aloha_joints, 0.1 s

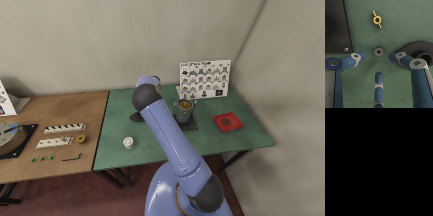R joints -36 52 -39 84 36 57 -73, 588 101 936, 0 0 -100, 50 86 0, 51, tips 0 -39 147, 26 15 146, -28 16 146. Torso joints 594. Base. Head -9 49. Camera 18 140 1616, 65 -10 -75, -15 -99 0
[-0.621, 0.905, -0.684, 1.474, 0.634, 0.989, -1.271, 0.36, 0.000, -0.039, 0.147, 0.026, 0.015, 0.146, -0.028, 0.016, 0.146, 0.594, 0.000, 0.000, 0.000, -0.149, 0.851]

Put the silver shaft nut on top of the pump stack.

[-0.620, 0.909, -0.676, 1.485, 0.641, 0.969, -1.276, 0.29, 0.000, -0.035, 0.146, 0.021, 0.012, 0.144, -0.023, 0.013, 0.144, 0.594, 0.000, 0.000, 0.000, -0.148, 0.851]
